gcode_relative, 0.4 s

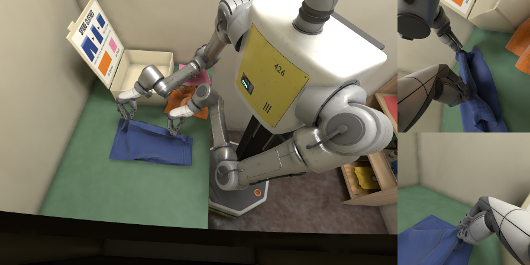R 520 -334 892, 29 28 -92, 90 -40 16, 0, tips 16 37 135, 24 52 135, 5 54 136, -11 52 131. L 345 -179 869, 32 33 -89, -87 48 -13, 0, tips 18 -50 134, 26 -58 136, 7 -49 134, -11 -52 132. Base. Camera 480 268 1654, -25 -43 -87, -89 45 3

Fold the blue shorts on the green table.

T1 G91 G1 X-3.5 Y-7.7 Z-15.9 A2.3 B0.3 C-0.3 S0.1
T2 G91 G1 X-2.9 Y-5.6 Z-11.7 A1.9 B0.1 C0.0 S0.0
